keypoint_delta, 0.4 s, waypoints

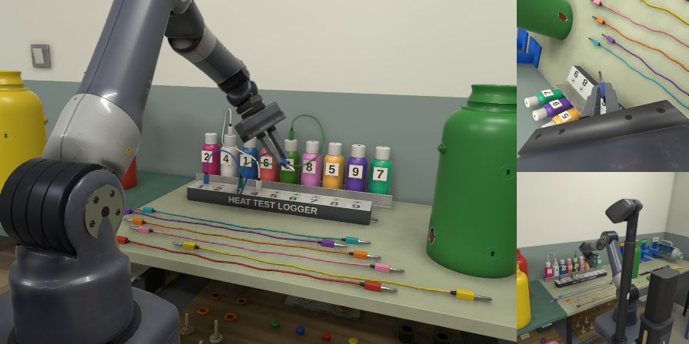R 59 197 926, 54 83 -12, -75 41 -52, 12. Base. Camera 375, 1 25 97, 100 -2 0

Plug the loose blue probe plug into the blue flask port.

R485451549471516549484509573 B500500500
